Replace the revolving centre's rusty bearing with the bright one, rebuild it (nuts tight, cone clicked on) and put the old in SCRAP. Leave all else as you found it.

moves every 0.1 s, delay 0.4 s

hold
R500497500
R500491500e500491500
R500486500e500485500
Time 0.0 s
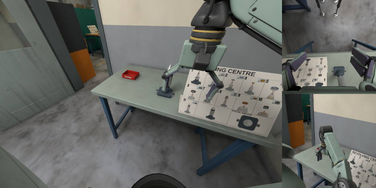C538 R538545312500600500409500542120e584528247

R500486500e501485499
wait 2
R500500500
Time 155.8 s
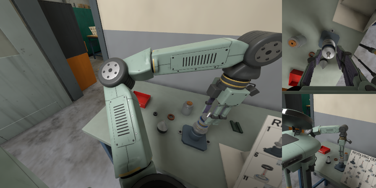C538 R569573311500600500502500400045e483535320

R500500500500442500500e499498498
R500500500500442500500e500500500
R500500500500442500500e501502502
R500500500500441500500e501503502
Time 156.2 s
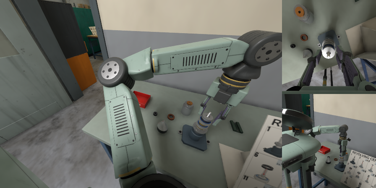C538 R569573311500600500567500426045e483535320

R500500500500442500500e501501501
R500500500500446500500e499496497
R500500500500465500500
R500500500500486500500
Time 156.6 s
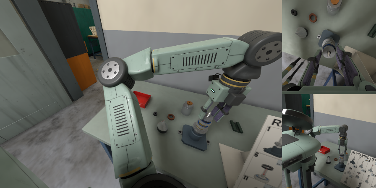C538 R569573311500600500600500510045e483535320

hold
hold
hold
hold
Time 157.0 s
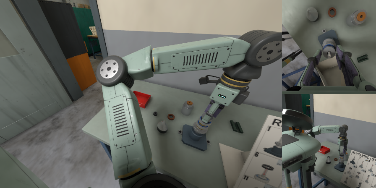C538 R569573311500600500575500566045e482534319

hold
R500501500
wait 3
R500500500500500500480
hold
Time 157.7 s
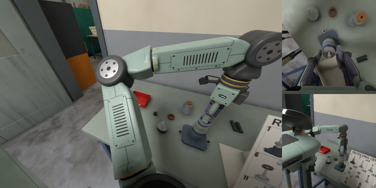C538 R570573311500600500575500566045e482533319

hold
R500500500500504500500
R500500500500524500500
R500500500500544500500e510526518
R500501500500556500500
R500501500500557500500e509520512
R500501500500559500500e503507504
R500501500500557500500e501502501
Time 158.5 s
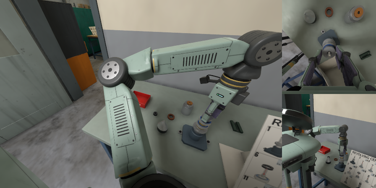C538 R569573311500600500588500548038e483535320

R500501500500559500500e501502501
R501501500500558500500e501500500
R501501500500557500500e500498499
R501501500500558500500e502501501
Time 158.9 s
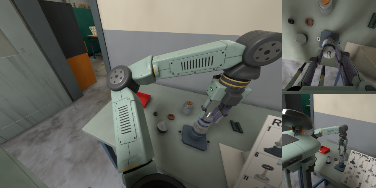C538 R569573311500600500595500469037e486544325

R501501499500559500500e501502501
R501501499500558500500e500499500
R501501499500559500500e500498499
R501501499500559500500e501500500
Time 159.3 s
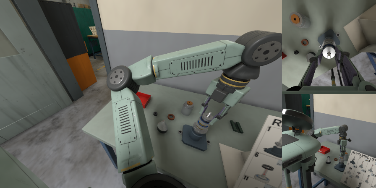C538 R569573311500600500541500409037e486544325

R501501499500558500500e501501501
R501501498500558500500e500499500
R501501498500558500500e500498499
R501501498500558500500e500501500
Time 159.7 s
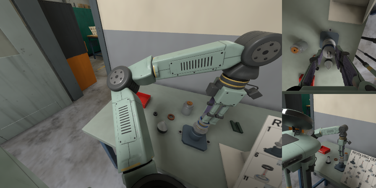C538 R569573311500600500460500408037e486544325

R501501498500559500500e501502501
R500501498500559500500e500500500
R500501498499558500500e498498499
R500501498499558500500e499500500
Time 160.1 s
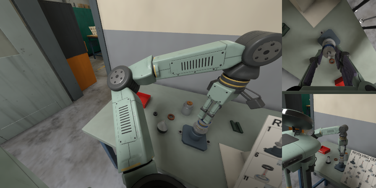C538 R569573311500600500410500457037e486544325

R500501498499558500500e501502501
R500501498500559500500e500500500
R499501498500559500500e504509505
R499501498500554500500
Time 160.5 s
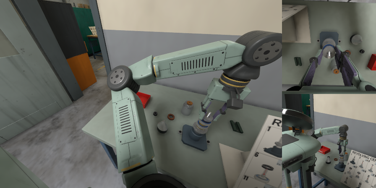C538 R569573311500600500412500547037e486544325

R499501499499536501500
hold
R499501499500502500500
hold
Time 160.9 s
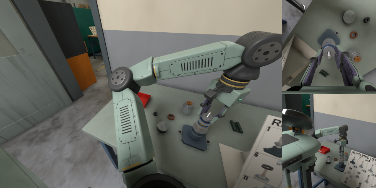C538 R570573311500600500465500594037e487545326

hold
R499501499500499501510
R499501499500495501508
R500500499500478500500e492486493
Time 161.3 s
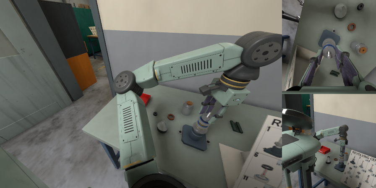C538 R570573311500600500496500600037e489550329

R500499500500459499500
R500499500500448500500
R500500500499445500500e486470481
R500500500500446500500e487473482
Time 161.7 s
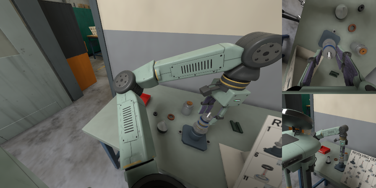C538 R569574311499600500494500600044e489550329

R500500500500446499500e493486490
R500500500500447499500e498499499
R500500501500447500500e500503502
R500500500500446500500e500501500
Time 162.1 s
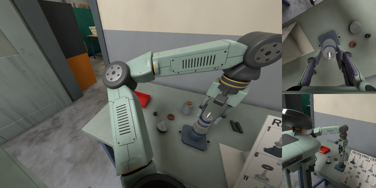C538 R569573311499600500426500568045e484539323

R500500500500446500500e500500500
R500500500500447500500e500502501
R500500500500446500500e501502502
R500500500500446500500e499497498
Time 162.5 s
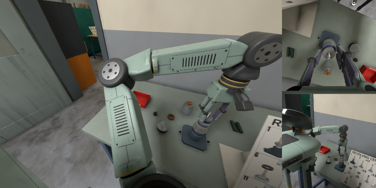C538 R569573311500600500400500497045e483536320

R500500500500447500500e498497498
R500500500500447500500e499499499
R500500500500446500500e499500500
R500500500500446500500e499499499
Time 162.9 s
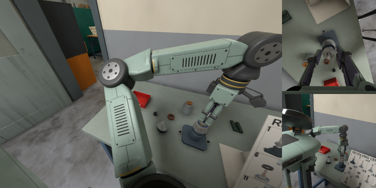C538 R569573311500600500424500435045e483536320

R500500500500446500500e500502501
R500500500500446500500e501503502
R500500500500446500500e499500500
R500500500500446500500e499499499
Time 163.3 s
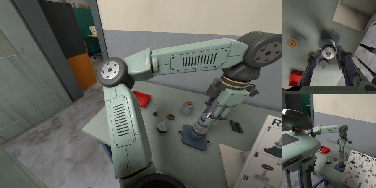C538 R569573311500600500491500400045e482535320

R500500500500447500500e500501501
R500500500500445500500e501503502
R500500500500445500500e500500500
R500500500500446500500e500500500
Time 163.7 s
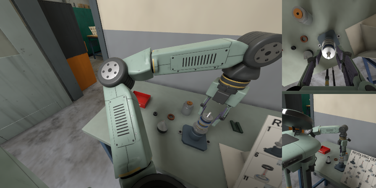C538 R569573311500600500569500428045e482535320

R500500500500450500500e502503503
R500500500500467500500e502505504
hold
hold
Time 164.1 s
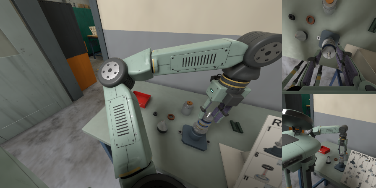C538 R569573311500600500600500498045e482536320

hold
R500500500500500500480
hold
R500500500500501500500
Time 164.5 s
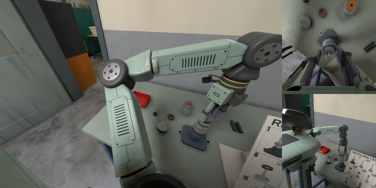C538 R569574311500600500593500536045e483537321

R500500500500505500500
R500500500500522500500
R500500500500541500500
R500500500500552500500e509520512
R500500500500554500500e506512507
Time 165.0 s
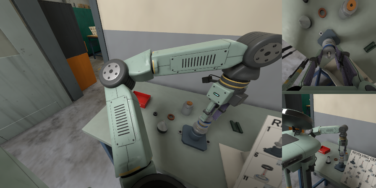C538 R569574311500600500593500536037e483537321

R500500500500554500500e502504502
R501500500500554500500e501501501
R501500500500554500500e501501501
R501500500500553500500e501500500
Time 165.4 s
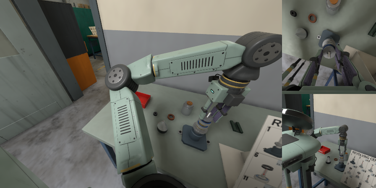C538 R569574311500600500600500497037e485543325

R501500499500553500500e499497498
R501500499500554500500e499496498
R501500499500554500500e502501501
R501500499500553500500e501502501
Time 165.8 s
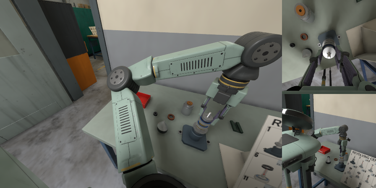C538 R569574311500600500562500421036e486545326

R501500499500554500500e500499500
R501500498500555500500e500499500
R501500498500555500500e500500500
R501500498500553500500e500500500
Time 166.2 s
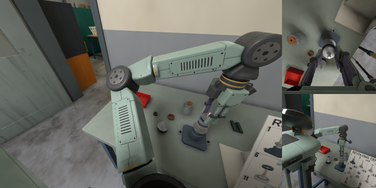C538 R569573311500600500490500401036e486544325

R501500498500554500500e501501501
R500500498500554500500e500501501
R500499498499555500500e499498499
R500499498499555500500e500502501
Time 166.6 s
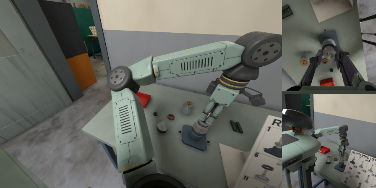C538 R569574311500600500430500429036e486544325

R500499498499553500500e501502501
R500499498499554500500e500498499
R500499498500555500500e498496498
R499499498500554500500e501504502
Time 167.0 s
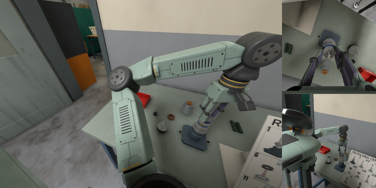C538 R569574311500600501400500498036e486544325

R499499498499555500500e506511506
R499499499500551501500e504507504
R499499499500534500500
R500499499500514500500
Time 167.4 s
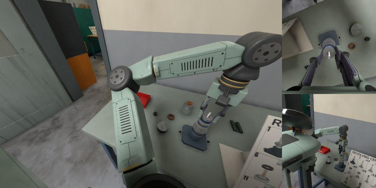C538 R570574311500600500427500568036e486544325

hold
hold
R500500499500501500511
hold
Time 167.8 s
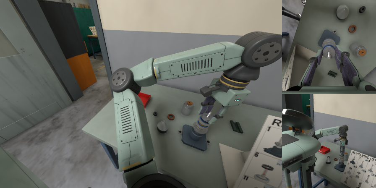C538 R569574311500600500492500600037e487547327

hold
hold
hold
hold
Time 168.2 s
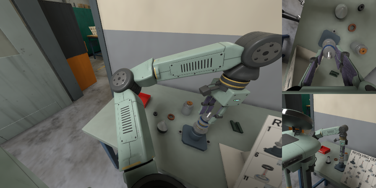C538 R569573311500600500495500600038e488547327

R500491500500493500531e498489495
R500482500500485500500e498480491
R500474500500481500500e499476489
R500472502500481500500e500477489
R501474510500481500500e501479489
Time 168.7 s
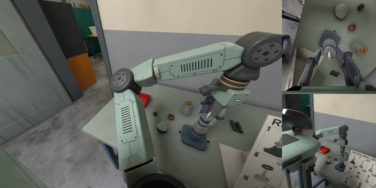C538 R569573311500600500495500600048e488547327

R503479520500481500500
R505489536500481500500
R507497550500481500500
R507508556500482500500
